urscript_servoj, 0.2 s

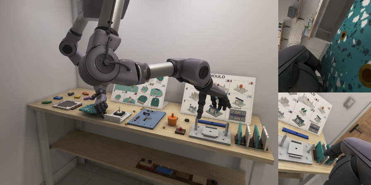R joints -28 24 122 24 -47 -3, 358 -319 220, 13 4 -99, 96 26 14, 96, tips 15 -12 123, 26 105 124, 5 106 125, -16 106 122, -40 102 103. L joints -36 19 86 77 -74 -167, 46 228 17, 33 -43 -84, 60 78 -17, 2, tips 14 -33 125, 21 -55 126, 5 -44 68, -11 -40 60, -27 -38 55. Torso joints 790. Base. Camera -177 -902 511, 36 89 -28, 93 -37 2
servoj([-0.4916, 0.4268, 2.1321, 0.4119, -0.8161, -0.0549]) # right
rq_move(0) # right
set_thumb([0.015, -0.012, 0.123]) # right
set_index([0.026, 0.105, 0.124]) # right
set_middle([0.005, 0.106, 0.125]) # right
set_ring([-0.016, 0.106, 0.122]) # right
set_little([-0.040, 0.102, 0.103]) # right
servoj([-0.6294, 0.3302, 1.4987, 1.3510, -1.2955, -2.9120]) # left
rq_move(251) # left
set_thumb([0.014, -0.033, 0.125]) # left
set_index([0.021, -0.055, 0.126]) # left
set_middle([0.005, -0.044, 0.068]) # left
set_ring([-0.011, -0.040, 0.060]) # left
set_little([-0.027, -0.038, 0.055]) # left
set_torso([0.790])
set_base([0.000, 0.000, 0.0000])

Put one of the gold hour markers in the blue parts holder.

servoj([-0.4923, 0.4316, 2.1329, 0.4126, -0.8152, -0.0513]) # right
servoj([-0.6221, 0.3292, 1.4889, 1.3563, -1.3038, -2.9173]) # left
rq_move(255) # left
set_thumb([0.016, -0.042, 0.123]) # left
set_index([0.021, -0.049, 0.124]) # left
set_middle([0.005, -0.044, 0.066]) # left
set_ring([-0.011, -0.041, 0.058]) # left
set_little([-0.027, -0.039, 0.054]) # left
set_base([0.000, 0.000, -0.0003])
